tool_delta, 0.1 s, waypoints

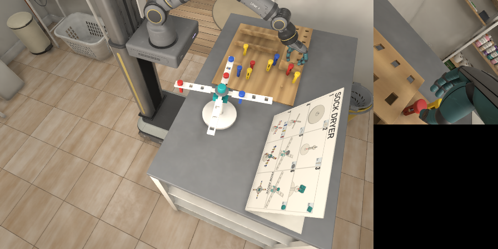R 419 768 742, 0 100 -1, 92 -1 -40, 34, tips 13 16 104, 18 63 105, 4 63 105. Base. Camera 1717, -6 87 49, 100 7 0

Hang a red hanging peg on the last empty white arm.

R498499511500500500501t500501500i500499500m500499500 B500499500
